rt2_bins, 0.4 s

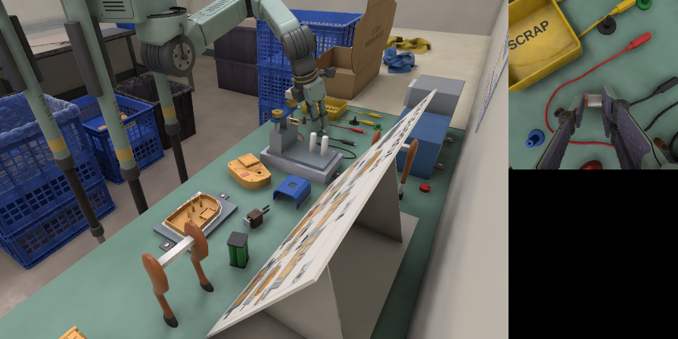R 635 68 27, 25 20 -95, 62 -78 0, 24. Base. Camera 675 -786 461, -22 78 -58, 97 25 -3

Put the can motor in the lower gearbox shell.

0 128 125 173 128 128 117 216 128 128 128
